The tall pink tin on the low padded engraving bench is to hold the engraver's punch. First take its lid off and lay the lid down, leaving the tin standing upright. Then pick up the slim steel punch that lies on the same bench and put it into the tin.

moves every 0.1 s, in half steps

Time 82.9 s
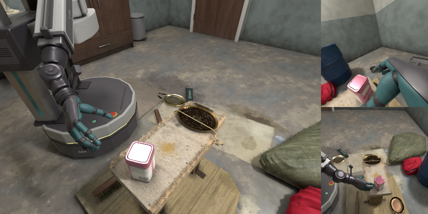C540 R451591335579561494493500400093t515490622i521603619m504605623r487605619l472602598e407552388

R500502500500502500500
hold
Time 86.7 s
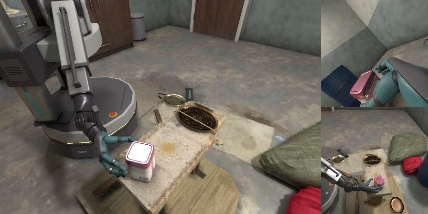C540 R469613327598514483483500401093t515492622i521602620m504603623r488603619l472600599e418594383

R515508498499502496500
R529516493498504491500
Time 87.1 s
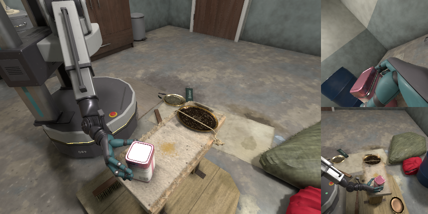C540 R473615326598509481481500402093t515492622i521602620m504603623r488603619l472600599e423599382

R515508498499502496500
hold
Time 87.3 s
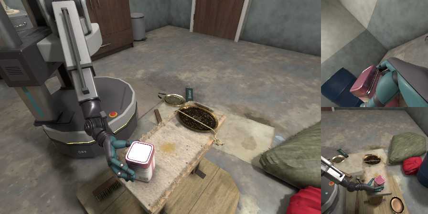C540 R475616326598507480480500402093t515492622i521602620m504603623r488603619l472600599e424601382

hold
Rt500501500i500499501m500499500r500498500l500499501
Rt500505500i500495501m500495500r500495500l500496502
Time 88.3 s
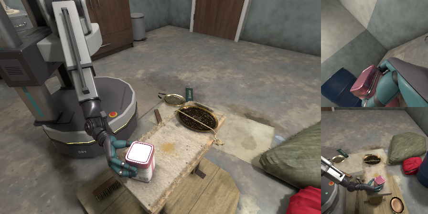C540 R475616326598507480480500402073t515501622i521590623m504589623r488588620l472589604e424601382

Rt502534496i499487501m500492499r500496500
Rt503543492i499478501m500488499r500495500
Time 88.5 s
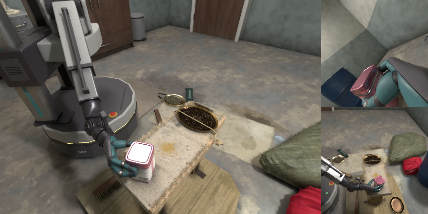C540 R475616326598507480480500402069t515505622i521590623m504589623r488588620l472587605e424601382

Rt503540492i499478501m500487499r500494500
R502500500t503542490i499475500m500484498l500497501
Rt503543490r500494500
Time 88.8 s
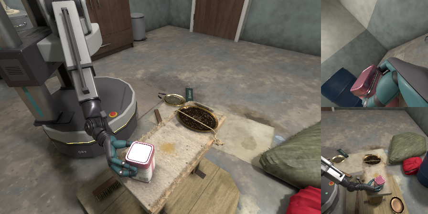C540 R475616326598507480480500402069t515504623i521588623m504587623r487587620l472587605e424601382

Ri500477500m500486498l500497501
Ri500478500
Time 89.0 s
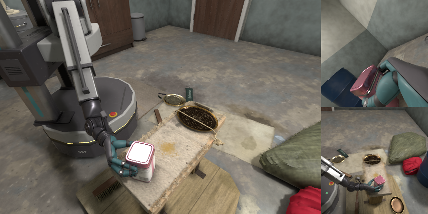C540 R475616326598507480480500402068t515504623i521588623m504587623r487587620l472584606e425601382

Rt502541490i500480500m501487498
Rt501538492i500481501m501488499
Rt500535493i500483501m501489499l500498500
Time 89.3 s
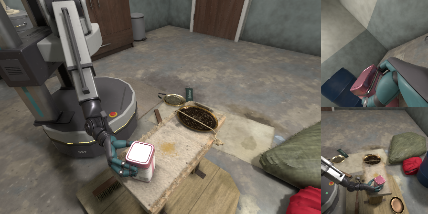C540 R475616326598507480480500402068t516504623i521589623m504587623r487587620l472584606e425601382

R502500499501500504500t500532494i500484501r500496500
R502498500501500511500t500531495i499485501m500490499l500499500
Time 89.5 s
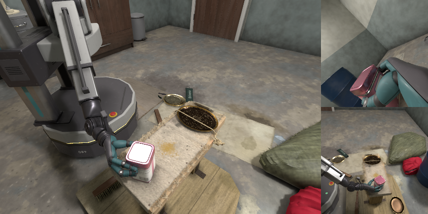C540 R476616326598509480480500402069t516504623i521588623m504587623r487587620l472584606e425600382

R502498500503500519500t499529495i499486501l500504499
R502498500506500526500m500491499l500505499
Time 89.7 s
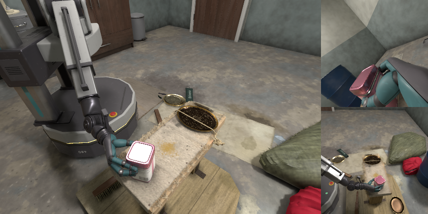C540 R476616326597517480480500402069t516504623i521589623m504587623r487587620l472586605e425597382

R502500499507500529500t498528496r501497500l500504499
R504500501505500530500t498529495i500486501
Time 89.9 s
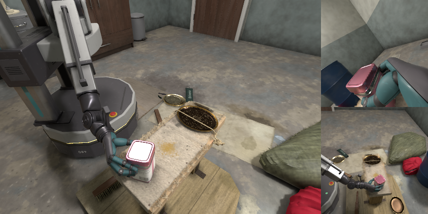C540 R475616326594527481480500402069t517504623i521589623m505587623r488587620l472588604e425593382

R504500501507500531500t497530495i500485501m499490499l500499500
R504500499507500531500t497531495
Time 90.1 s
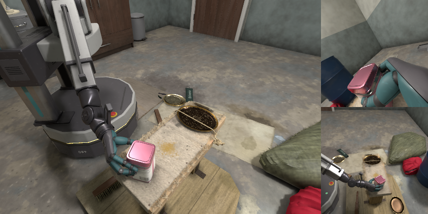C540 R475616326591537482480500402069t518504623i521589623m504587623r488587619l473588605e426588382

R504502499505500528500t496533494i500483501m499489499r500496500
R506502501504500526500t496535493l500503499
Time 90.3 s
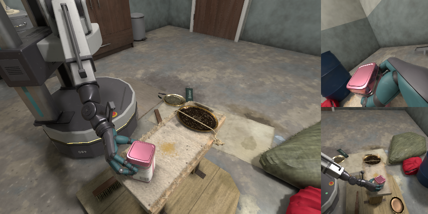C540 R475616326587546482480500402069t518504623i521589623m504587623r488586619l473587605e427584382

R506502501503500519500t494535493l500504499
R504504501501500513500i500482501m500489498r500496500
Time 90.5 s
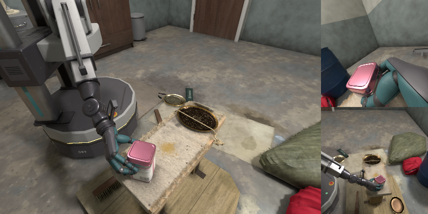C540 R475616326584551483480500402069t518504623i521589623m504587623r488586619l473590604e428581382

Rt494536493m500488498
R504504499501498504500
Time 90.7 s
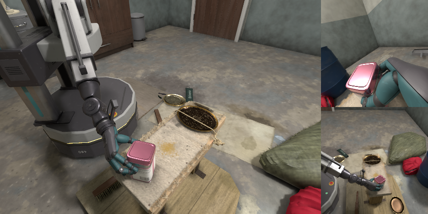C540 R475616326584552483480500402069t518504623i521589623m504587623r488586620l473591603e428581383

R504504499t493536493l500499501
hold
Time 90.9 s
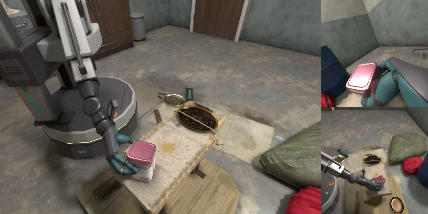C540 R475616326584552483480501402069t518504623i521589623m504587623r488586620l473591604e428581382

Rt492535493
Rt495526496i500487501m500492499r500497500
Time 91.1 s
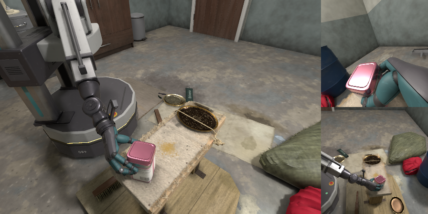C540 R475616326584552483480501402069t518504623i521589623m504587623r488586620l473590604e428581382

Rt497509500i500496501m500497500r500499500
Rt500499500i500501500m500501500r500501500l500501500
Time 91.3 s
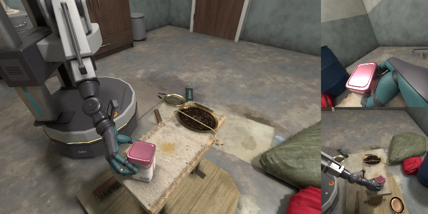C540 R475616326584552483480501402070t518503623i521590623m505588623r488586620l473590604e428581382

hold
Rm500501500r500501500l500502499
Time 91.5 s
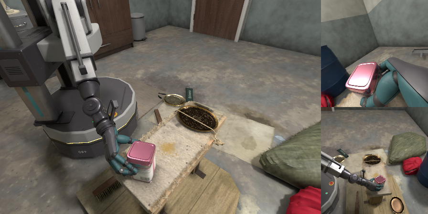C540 R475616326583553483480500402073t519502623i521591622m505589623r488587620l473591604e428581382

Rt499500500i500501500m500501500r500502500l500502499
Rt500498500i500502500m500503500r500504500l500503499
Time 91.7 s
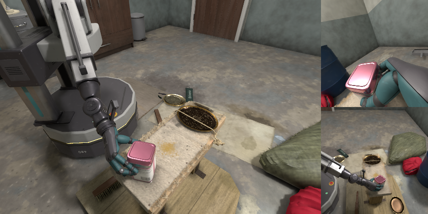C540 R476617326583553483480500402074t518501623i521592622m505589623r488587620l473592603e429581382

Rt499494500i500506499m500507500r500509500l500505498
Rt498493499i500510497m500509499r500511500l499507497
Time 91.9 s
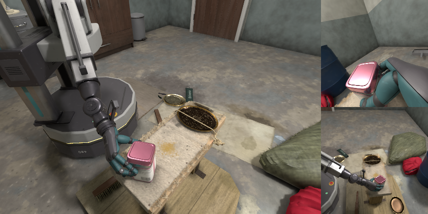C540 R476617326583553484480500402081t518498623i521595622m505593623r488593620l473595602e429581382

Rt497492499i500513496m499511500r500509500l499507496
Ri500509497m499508500r500509500
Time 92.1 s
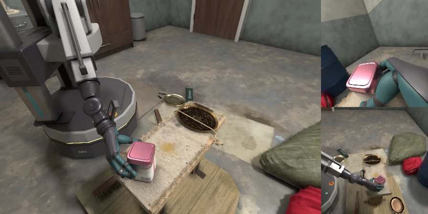C540 R476617326583553484481500402093t516494622i521603619m504600623r488599620l472599600e429581382

Ri500502499
R500498502500500502500i500498501
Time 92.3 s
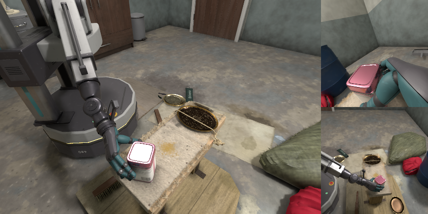C540 R476617326583553484480500402093t515492622i521604619m504602623r488603620l472601599e429581382

R497494503500500506500i500497501
R495490503503500513500
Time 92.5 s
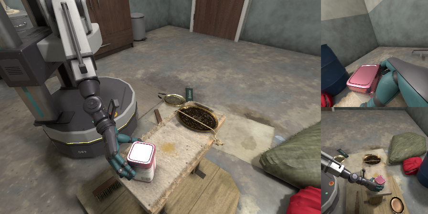C540 R475616326582555484481500402093t515492622i521603619m504603623r488604620l472601599e429580382

R493486502504500516500
R491486502502500515500
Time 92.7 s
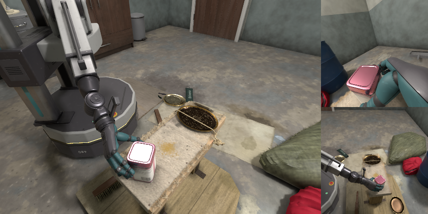C540 R474614326578560485481500402093t515492622i521602619m504603623r488604620l472601599e429576382

R493486502502500515500
R493488502504500516500
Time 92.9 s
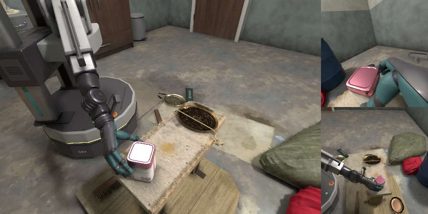C540 R473613327575564485481500402093t515492622i521602619m504603623r488604620l472601599e429573383

R494488500504500517500
R496486499503502519500
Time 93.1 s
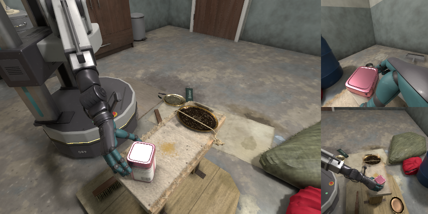C540 R473612327571569486481500402093t515492622i521602619m504603623r488604620l472601599e430570382

R502488500504502526500
R506488500505500530500
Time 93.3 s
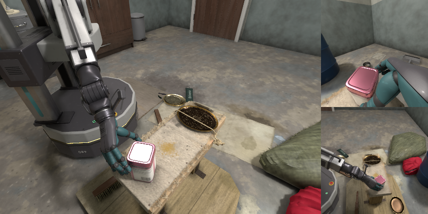C540 R473611327566574487480500402093t515492622i521602619m504603623r488604620l472601599e432567382

R509490496506500533500
R516492496508500535500
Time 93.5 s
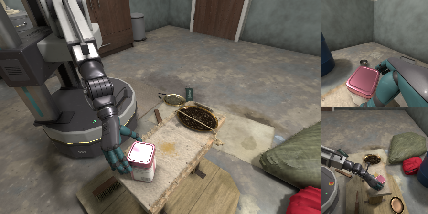C540 R474610326554583489481500402093t515492622i521602619m504603623r488604620l472601599e436563381

R518492494508500535500
R517492496506500534500
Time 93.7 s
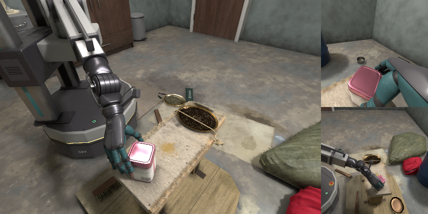C540 R475609326543590492481500402093t515492622i521602619m504603623r488604620l472601599e442559379

R517494496506500534500
R519494497506500534500
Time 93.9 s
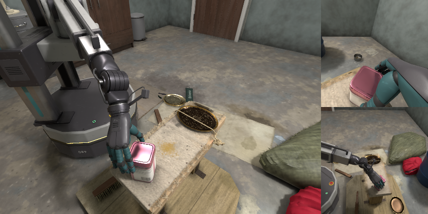C540 R477609325531595494480500402093t515492622i521602619m504603623r488604620l472601599e448556378

R519496497506500534500
R519494497506500533500
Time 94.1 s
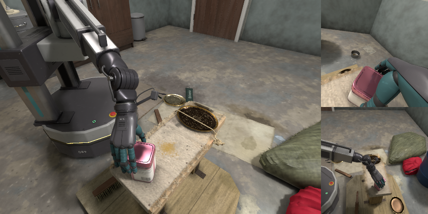C540 R478608325519598496480499402093t515492622i521602619m504603623r488604620l472601599e455555376

R519494499507500531500
R517496498506500526500
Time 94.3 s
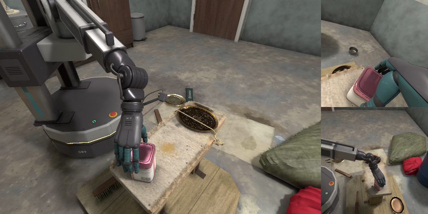C540 R480608325508600498480500402093t515492622i521602619m504603623r488604620l472601599e461553374

R513498497503500519500
R507500498503500513500
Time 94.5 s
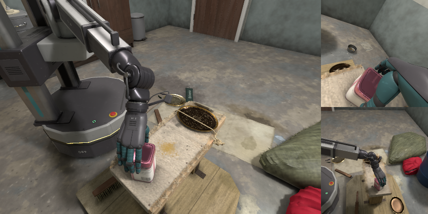C540 R480608325502600499480499402093t515492622i521602619m504603623r488604620l472601599e466553373

R504500501
hold
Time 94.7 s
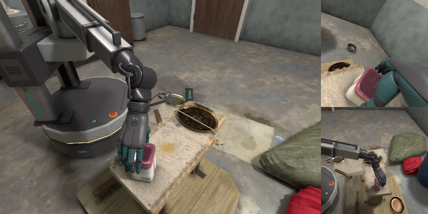C540 R481608325500600500480500402093t515492622i521602619m504603623r488604620l472601599e467552373

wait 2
Rt500504500i500499500m500498499r499497500l500498501
Rt500508500i500495501m500494499r499494500l500495503
Rt500511500i500492502m500491500r500491500l500493504
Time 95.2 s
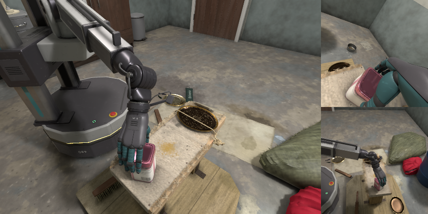C540 R480608325500600500480500402093t515494622i521601620m504602623r488602620l472600599e467552373

Rt500511500i500492502m500489500r500489500l500493503
Rt499500500i500492502m500494500r500491500l500493503
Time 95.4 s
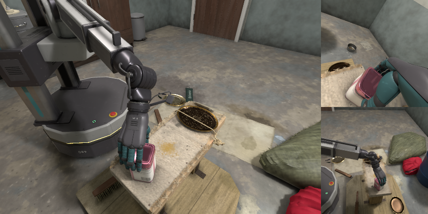C540 R481608325500600500480500402080t515500622i521596621m504594623r488595620l472594602e467552373

Rt499500500i500491502m501500500r500497500l500497501
Rt500507501i500487502m500500501r500497500l500496502
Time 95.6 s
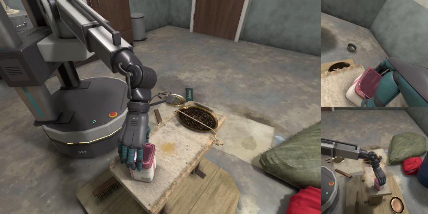C540 R480608325500600500480500402080t515498622i521593622m504593623r487591620l472591604e467552373

Rt501516500i500487501m500498500r500493500l500494502
Rt501521500i499486501m500496500
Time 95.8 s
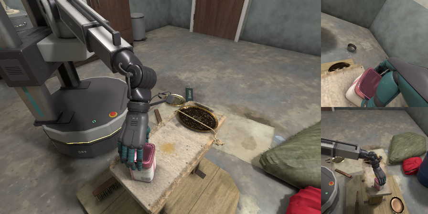C540 R480608325500600500480500402079t515499622i521591622m504593623r487590620l472589604e467552373

Rr500500499
R502494500t500518500
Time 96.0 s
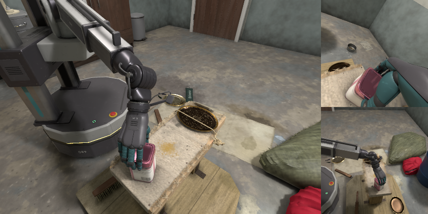C540 R480608325500600500480500402077t515499622i521591622m504592623r487589620l472585605e467552373

R502484500r501499500
R502474500t501518500r501497501
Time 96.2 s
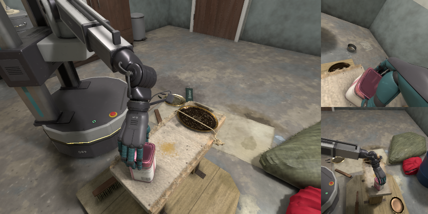C540 R481606325500600500480500402077t515500622i521592622m504592623r487590619l472585606e467551373

R500470500
R500472500
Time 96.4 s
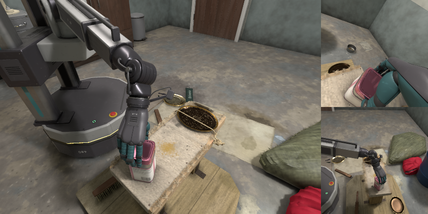C540 R481604325500600500480500402077t515499622i521591622m504592623r488590620l472585606e467548373

R502478500i500487501r500499500
R501486502
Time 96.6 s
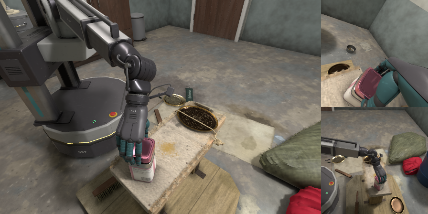C540 R481601325500600500480500402077t515499622i521591622m504592623r488590620l472585606e467546373

hold
R500498500
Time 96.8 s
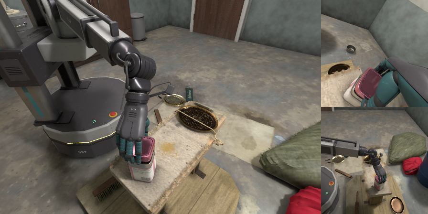C540 R480600325500600500480500402077t515500622i521592622m504592623r488590620l472585606e467546373

hold
hold
R515498514500506500500
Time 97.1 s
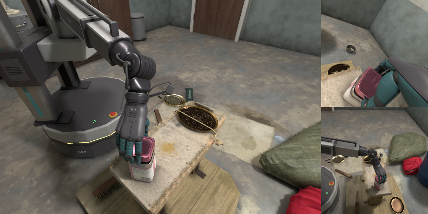C540 R480600325500600500480500402077t515500622i522592622m504592623r488590620l472585606e467546373

R529498532500514500500
R543496548500522502500
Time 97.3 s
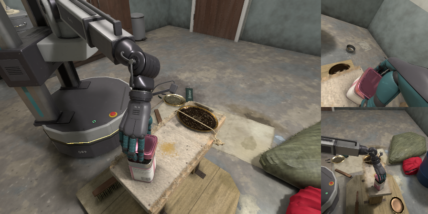C540 R483600328500600500476500403077t515500622i522592622m504592623r488590620l472585606e470546375

R555496561500526502500
R563500570500530500500
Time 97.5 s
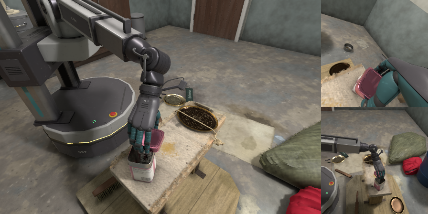C540 R489599334500600499466499406077t515500622i522592622m504592623r488590620l472585606e478545380

R564508572500532500500
R558530564500532500500
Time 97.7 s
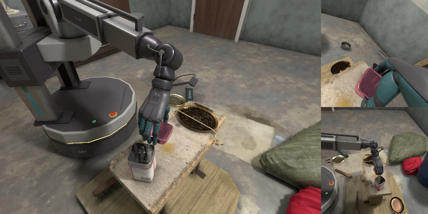C540 R496600342500600499455499411077t515500622i522592622m504592623r488590620l472585606e486546386

R548554554502530500500
R534578536502526500500
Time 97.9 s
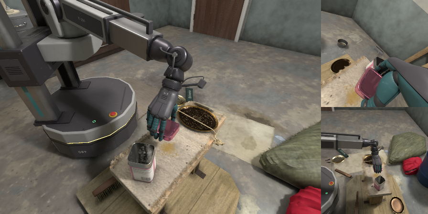C540 R501606348500600499445499416077t515500622i522592622m504592623r488590620l472585606e494551390

R516590517500518500500
R507592506500514500500
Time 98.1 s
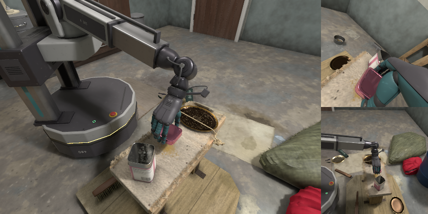C540 R503615350500600499439499421077t515500622i522592622m504592623r488590620l472585606e498559390

R502584500502510500500
R500566500502508500500
